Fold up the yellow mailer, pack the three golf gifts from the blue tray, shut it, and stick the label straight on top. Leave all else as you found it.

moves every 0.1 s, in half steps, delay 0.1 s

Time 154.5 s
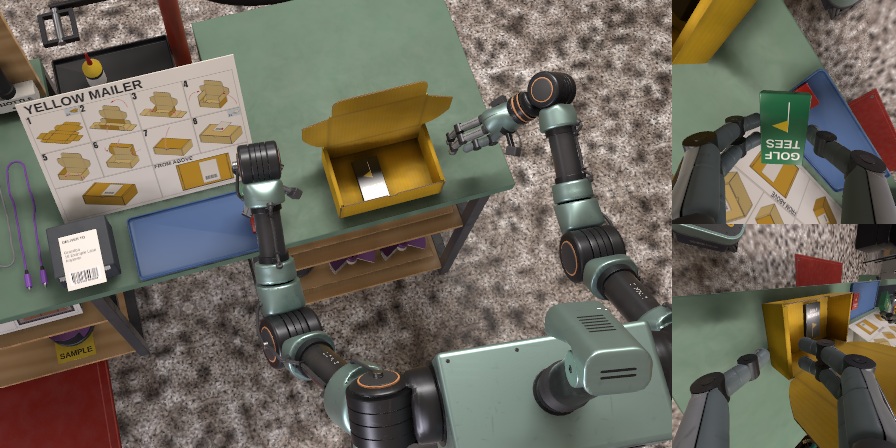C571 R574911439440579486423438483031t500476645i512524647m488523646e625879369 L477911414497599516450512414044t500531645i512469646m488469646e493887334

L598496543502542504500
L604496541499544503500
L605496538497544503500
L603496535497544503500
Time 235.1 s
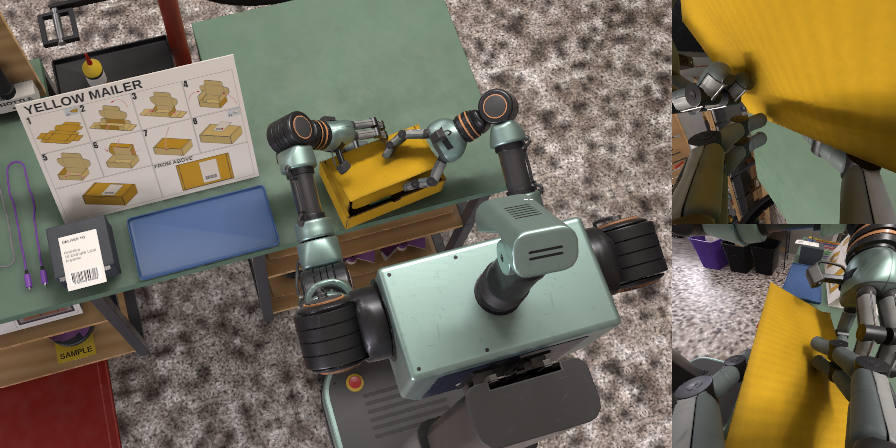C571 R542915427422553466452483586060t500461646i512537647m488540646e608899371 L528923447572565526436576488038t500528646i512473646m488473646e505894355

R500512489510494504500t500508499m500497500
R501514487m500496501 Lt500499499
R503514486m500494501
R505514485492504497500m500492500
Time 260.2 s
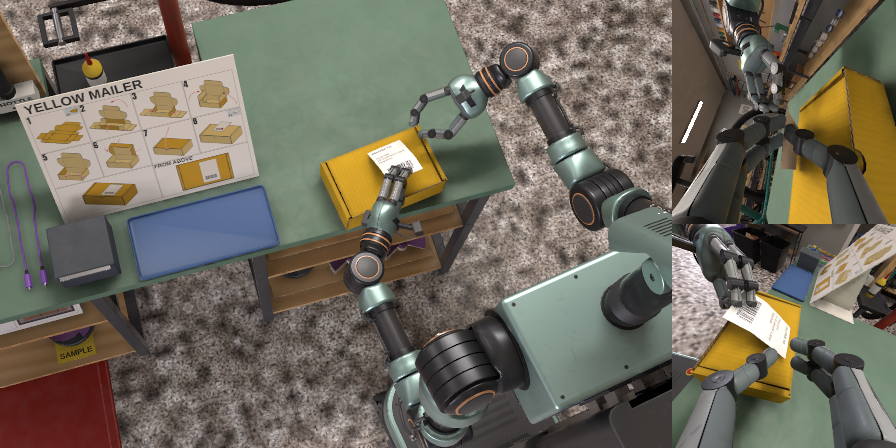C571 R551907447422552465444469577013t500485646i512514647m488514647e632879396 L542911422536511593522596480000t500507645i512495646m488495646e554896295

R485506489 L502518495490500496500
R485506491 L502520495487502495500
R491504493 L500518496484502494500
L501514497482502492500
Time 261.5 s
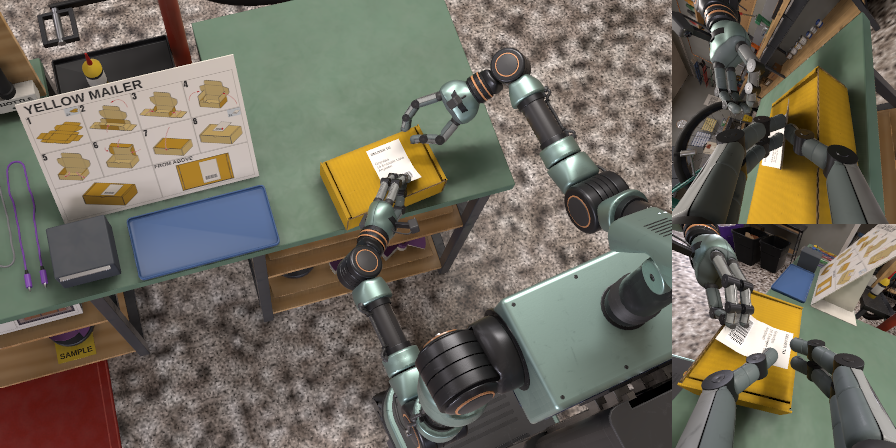C571 R548909446422552465444469577013t500485646i512514647m488514647e630878395 L543918421540528587530586459000t500507645i512495646m488495646e552896297

R503496497
hold
hold
hold
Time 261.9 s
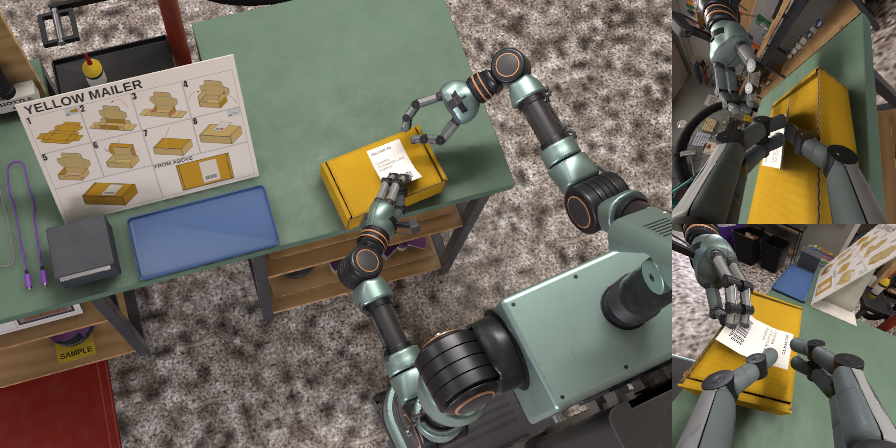C571 R549909445422552465444469577013t500485646i512514647m488514647e630879395 L543918421540528587530586459000t500507645i512495646m488495646e552896297

R492512490
R482524484
R476532480500498500500
R478532483
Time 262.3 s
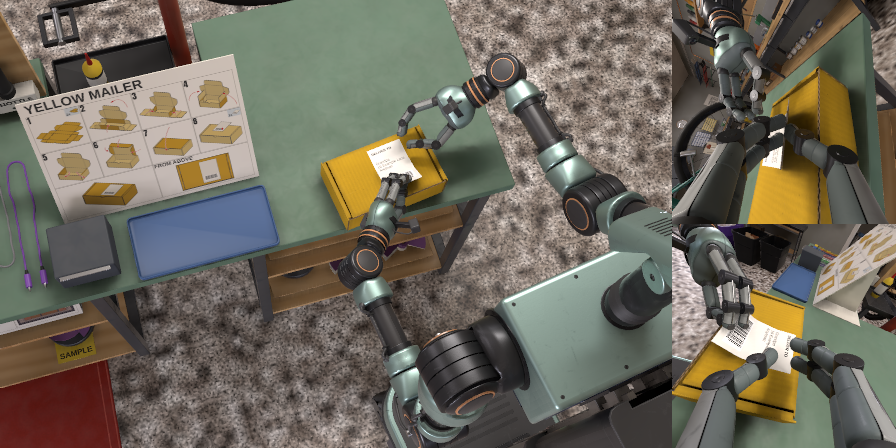C571 R545913443423552464444469577013t500485646i512515647m488514647e628879394 L543918421540528587530586459000t500507645i512495646m488495646e552896297

R486528488
R495524493 L500500500
R498522496
R499520498 L501500502
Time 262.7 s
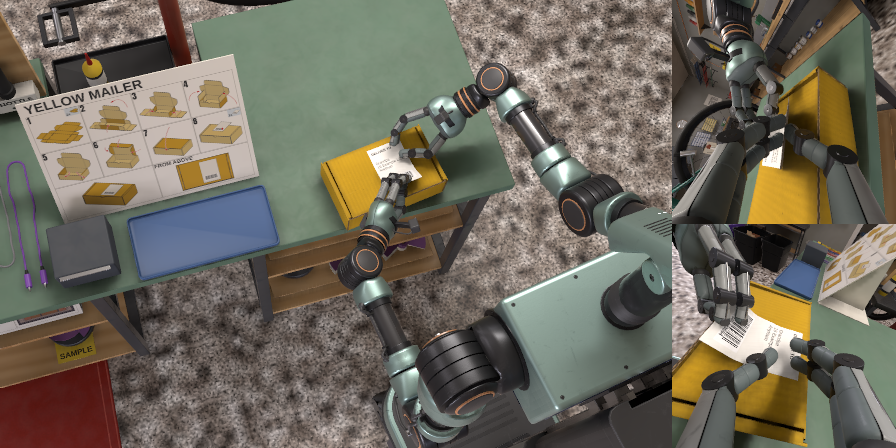C571 R543919442423552464444469577013t500485646i512515647m488514647e627878394 L543918421540528587530586459000t500507645i512495646m488495646e552896297

R502518499 L500500500
R504520498
hold
Rt500498501 Lt500487494i500513493m500514492
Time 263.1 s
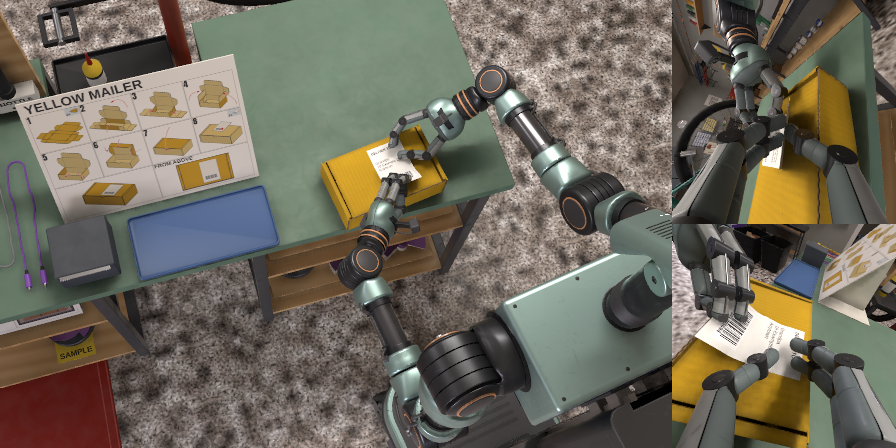C571 R543920441422551464444468576011t500486645i512515647m488515646e627877394 L543918421540528587529586459000t500507645i512495646m488495646e552896298

R503506501t500497501m500500501 Lt500485492i500515492m500516491
R502494499 Lt500486493i500514493m500514492
R496482495t500497501 Lt500489495i500511494m500512494
R488476492t500497501
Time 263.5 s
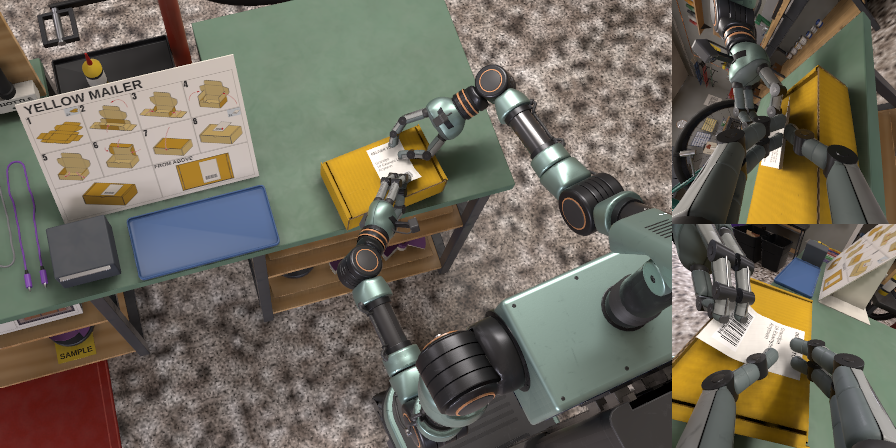C571 R542919442423552464444469577013t500484646i512515647m488515647e627878394 L543919421540528587530586459000t500507645i512495646m488495646e552896298

R482486488t500499500
R481502486t500501500
R487514490
R497520497
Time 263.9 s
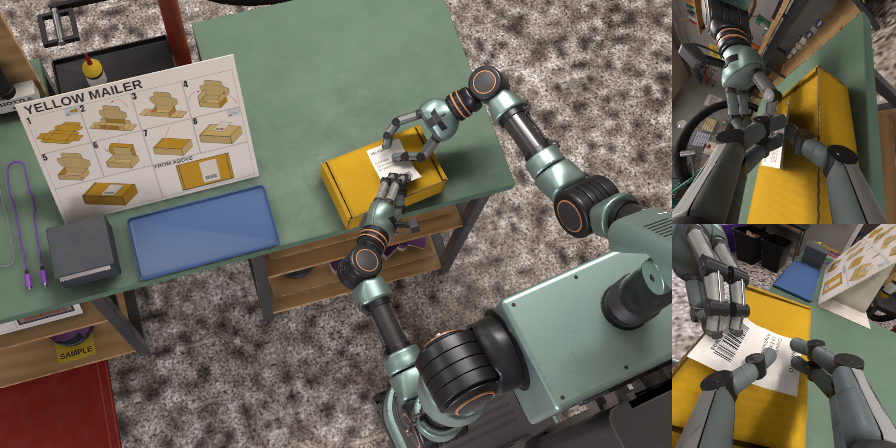C571 R539919440423552464444469577014t500484646i512515647m488515647e625877393 L543918421540528587530586459000t500507645i512495646m488495646e552896297

R502520499
R504522498t500499500
R504530498
R504534500 Lt500487494i500513494m500514493
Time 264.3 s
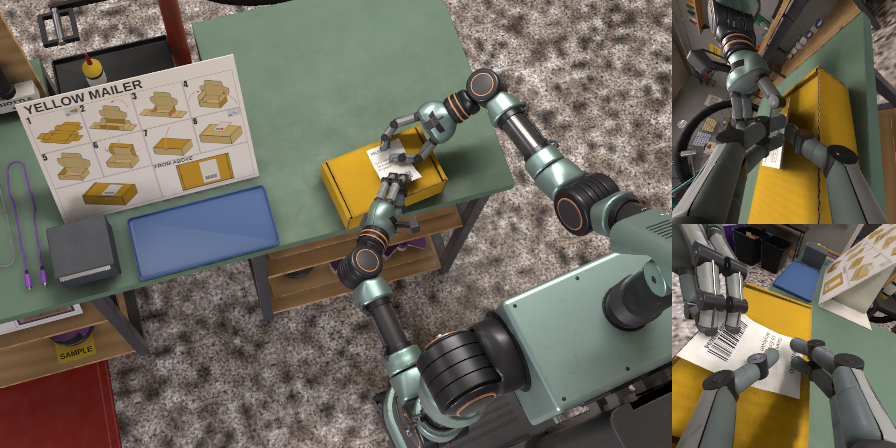C571 R538920440422551464444468576011t500486645i512515647m488515646e624876394 L543918421540528587529586459000t500508645i512496646m488495646e552896298

R506536500t500497501 Lt500485492i500514492m500516491
Lt500483491i500516491m500517490
Rt500496501
hold
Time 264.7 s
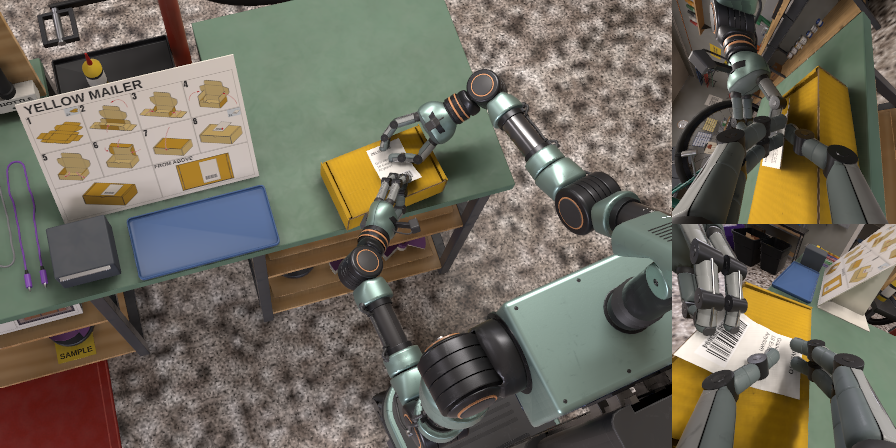C571 R538920440421550464444467576011t500486645i512515647m488514646e624876394 L543918421540528587529586459000t500507645i512496646m488495646e552896298

Rt500495502 Lt500487494i500512494m500513493
L500492500t500496498i500504498m500505498
Rt500495502m500501502 L500484500t500501500i500499500m500499500
Rt500494502 L500486500t500502500i500498500m500498500
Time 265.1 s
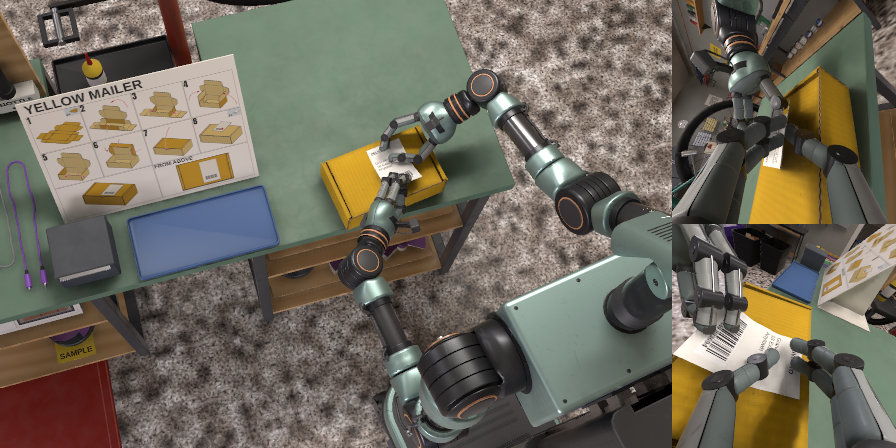C571 R538920440421550464444467576010t500487644i512515647m488514645e624876394 L543917421540528587529586459000t500509645i512495646m488494646e552896298

Lt500503500i500496500m500497500
Rt500493503m500502503 Lt500503499i500495500m500495500
Rt500492503 Lt500508499i500490500m500491500
L504498494t500508499
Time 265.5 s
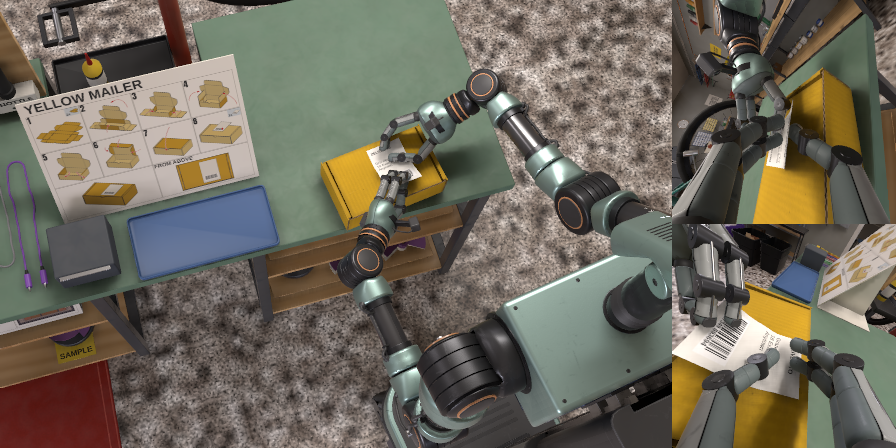C571 R538920440421550464444467576010t500486645i512515647m488513646e624876395 L543916421540528587529586459008t500515645i512490646m488489646e552896298

R507536497m500503503 L506496489t500507500i500494501
Rt500492502 L508496484t500504500i500497501m500497501
Rm500505503 L510494478
L513494473t500501499
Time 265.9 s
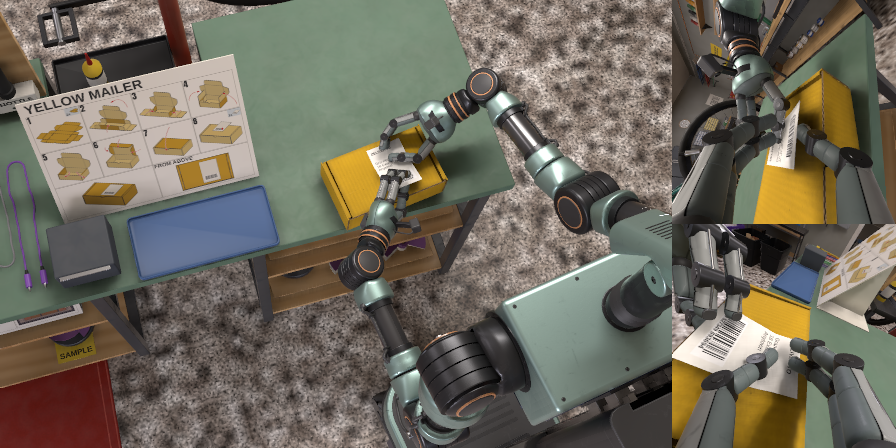C571 R538920440421550464444467576013t500484645i512515647m488514647e624876394 L543916420539528588529587459021t500522646i512484647m488484647e552896296

L513494469t500500499
Rt500493503 L511496465t500499499
L510496468t500498499
Rm500499500 L510494468t500497498
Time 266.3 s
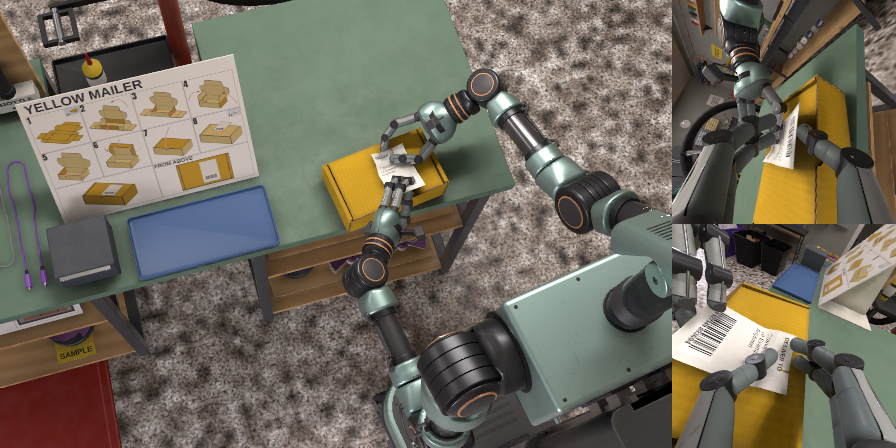C571 R538920439421550463444468577014t500485645i512515647m488517648e624876395 L545915415539528588529587460021t500522646i512484647m488483647e554895291

Rm500499500 L511494469
Rm500498499 L505496476t500497500
Rt500491504m500496499 L504500483
Rt500490504m500495498 L501500493
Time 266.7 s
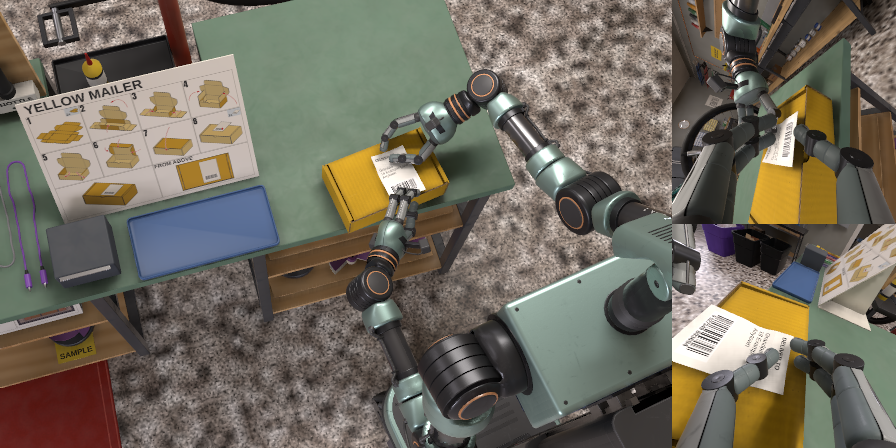C571 R538920439421550464444468577013t500486645i512515647m488519648e624876395 L547914408540528587529586459017t500518645i512484647m488483647e555894285

Rm500494498
Rt500489504 L498502505
Rm500493498
Rt500488504m500492497
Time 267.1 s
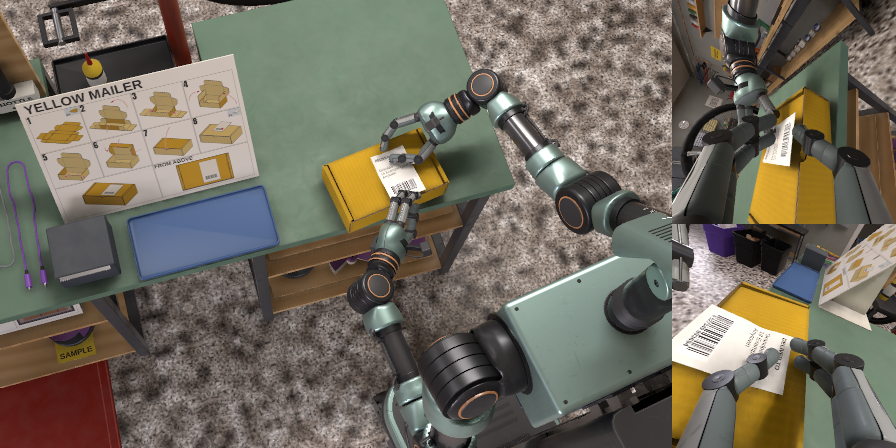C571 R538920439421550464444468577013t500486645i512515647m488518648e624876395 L547914408540528587529586459017t500518645i512484647m488483647e555893285

Rm500492497
Rt500488504m500492497 L496502506
Rt500487504m500492497 L495504509
L493506509
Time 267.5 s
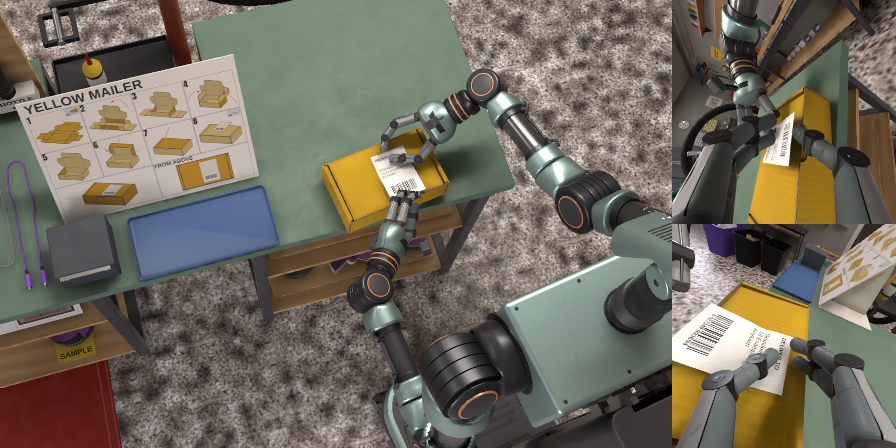C571 R538920439421550464444468577012t500486645i512515647m488516647e624876395 L547914408540528587529586459017t500518645i512484647m488483647e555894285

Rm500492498
Rt500487504m500493498
hold
Rt500487504
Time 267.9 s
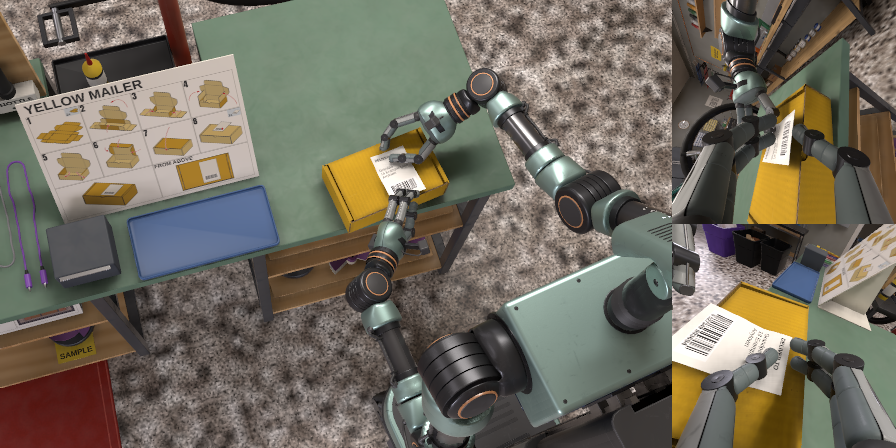C571 R538920440421550464444468577012t500485645i512515647m488514646e624876395 L547914409540528587529586459017t500518645i512484647m488483647e555894286

R506530498
R506518498
R506504498
R506490498
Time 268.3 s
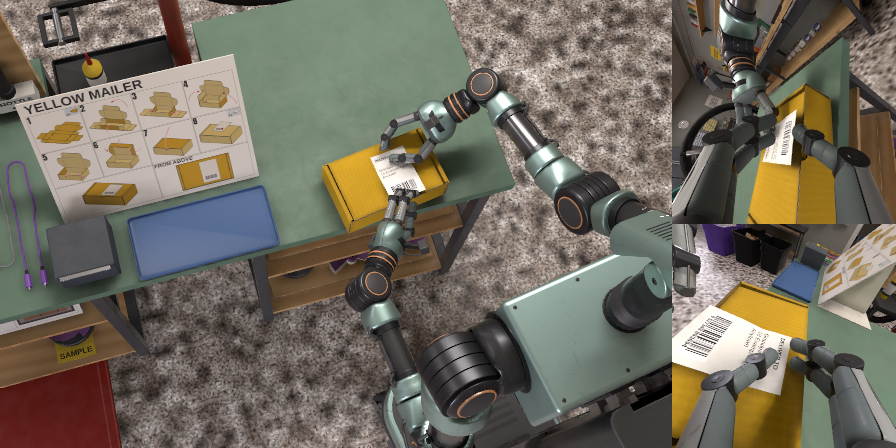C571 R538920440422551464444469577012t500483646i512515647m488510645e624876394 L546915409540528587530586459017t500518645i512484647m488483647e555894286

R507480495m500501500
R506484493t500494501m500505502
Rt500506498
Rt500510497
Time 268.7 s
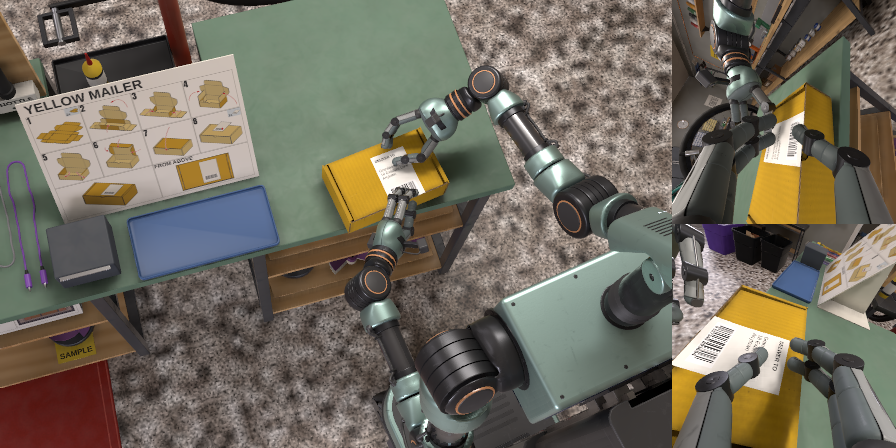C571 R539917440423552464444469577022t500475648i512515647m488513646e625878392 L546915409540528587530586459017t500518645i512484647m488483647e555894285

R500498500t500509497
Rm500501500
Rt500503499
hold
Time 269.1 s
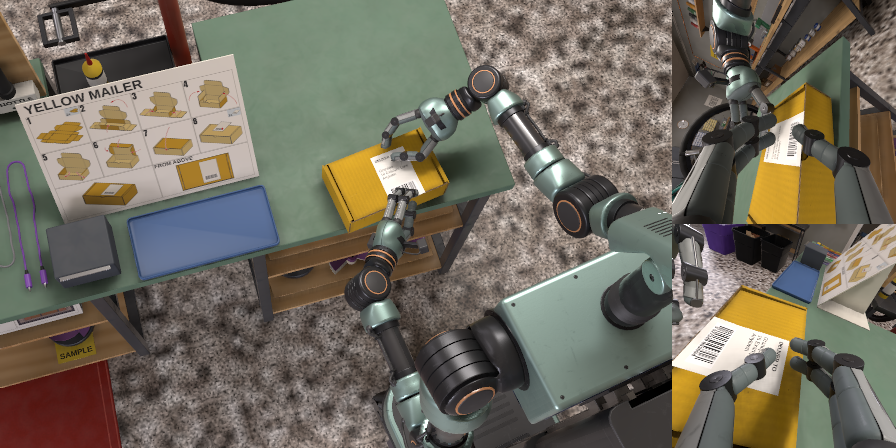C571 R539917440423552464444469577013t500484645i512515647m488514646e624877393 L546915409540528587530586459017t500518645i512484647m488483647e555894285

R502498499
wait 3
R501496502490510496500t500493500i500507500m500507500
R500492504480518493500t500485500i500515500m500516500
R498492505475522491500t500483500i500517500m500517500
